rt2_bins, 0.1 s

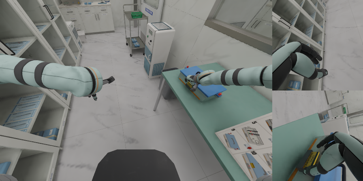R 610 -403 72, 14 -36 -92, 93 36 1, 40, tips 13 3 104, 13 75 105, 5 37 63. L 387 205 227, 0 0 -100, -64 -76 0, 24, tips 12 -21 105, 18 -57 105, 4 -57 105. Base. Head 0 44. Camera 141 -1 581, 62 0 -78, 0 -100 0

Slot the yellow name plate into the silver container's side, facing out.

0 125 135 134 128 128 128 129 128 128 128 128 128 128 128 128 128 128 128 128 128 128 128 182 128 128 128 128 128 128 128 128 128 128 128 128 128 128
